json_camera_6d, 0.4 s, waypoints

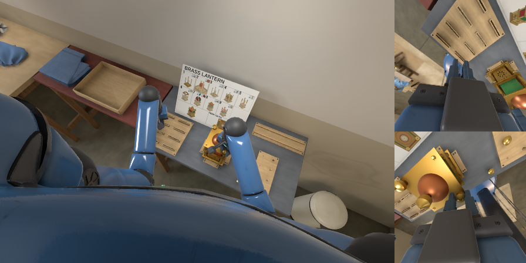R 128 87 803, 0 44 90, 66 67 -33, 24. L -179 -35 867, 0 44 90, 98 -16 8, 13. Base. Camera 948, 0 -45 -89
{"right": {"position": [0.128, 0.087, 0.803], "rotation": [0.748, -0.596, 0.293, 0.664, 0.670, -0.332], "gripper": 0.024}, "left": {"position": [-0.179, -0.035, 0.867], "rotation": [-0.175, -0.882, 0.438, 0.985, -0.157, 0.077], "gripper": 0.013}, "base": [0.000, 0.000, 0.000]}

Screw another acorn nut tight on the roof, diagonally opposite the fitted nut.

{"right": {"position": [0.128, 0.088, 0.803], "rotation": [0.986, 0.150, -0.071, -0.166, 0.882, -0.441], "gripper": 0.020}, "left": {"position": [-0.180, -0.035, 0.866], "rotation": [-0.160, -0.882, 0.444, 0.987, -0.144, 0.070], "gripper": 0.013}, "base": [0.000, 0.000, 0.000]}
